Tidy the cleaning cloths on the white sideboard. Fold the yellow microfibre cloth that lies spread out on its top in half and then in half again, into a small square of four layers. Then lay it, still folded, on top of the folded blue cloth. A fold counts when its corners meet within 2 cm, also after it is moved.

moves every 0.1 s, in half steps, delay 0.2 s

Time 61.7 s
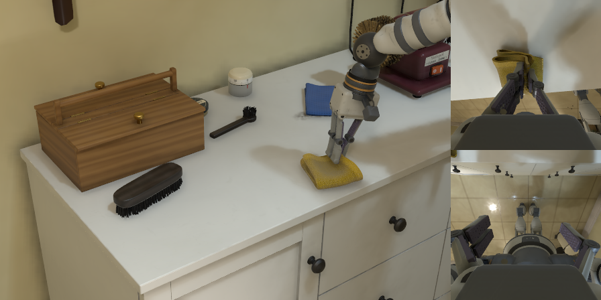C531 R648634567500600500582500558120e705597597 L559691572478597493593523529006e621603542

L510506503500500500540
L516512504500498500540
L514508503499498502540
L508502502499500502540
L504494502500500500535
L502490501500500500500
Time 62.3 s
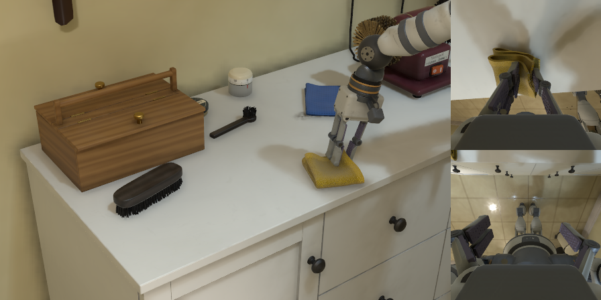C531 R648634567500600500582500558120e705597597 L562692573477597492593524529046e623603543

L500492500
hold
hold
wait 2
L491486500504500488510
L481474501508500480500
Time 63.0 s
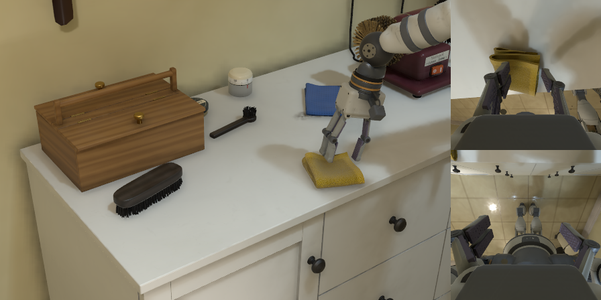C531 R648634567500600500582500558120e705597597 L562691573477597492593524529060e623603543

L468478506509500473500
L461494509509500473500
L468514510507500479500
L481528510505500487500
L493530510
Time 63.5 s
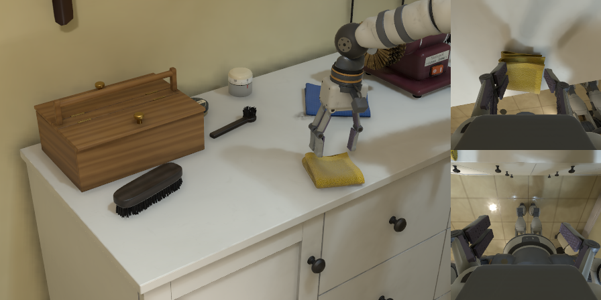C531 R648634567500600500582500558120e705597597 L555687574496600499595504530070e607606537

L496528512
L497522510
L499516506
hold
hold
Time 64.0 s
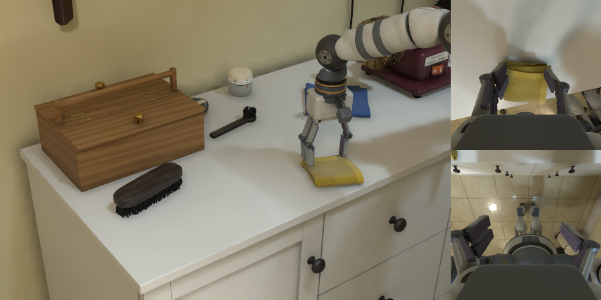C531 R648634567500600500582500558120e705597597 L553694577500600500595500530070e603611539

L499502502
hold
L500502500
hold
L500504500
L500508500498500499500
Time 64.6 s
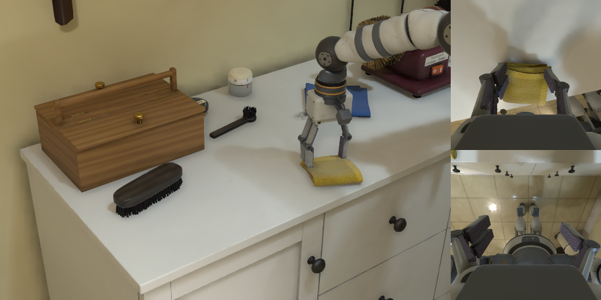C531 R648634567500600500582500558120e705597597 L553694577500600500595500530070e603611539

hold
hold
L501494498
L501482498500500500500e511492501
L511470497497500510500
